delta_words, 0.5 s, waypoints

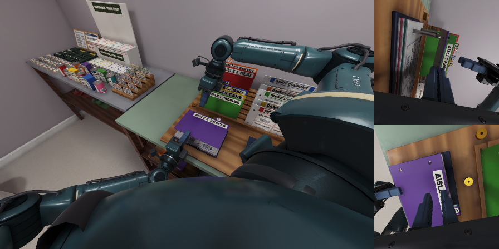R 71 345 429, -18 98 -3, 50 12 86, 16. L 2 433 325, 49 0 87, 0 -100 0, 2. Base. Head -35 49. Camera 515, 0 75 66, 100 0 0

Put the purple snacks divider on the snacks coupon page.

R right 114 up 35 near 3 tipaway 4 tipleft 2 L left 1 down 14 close 2
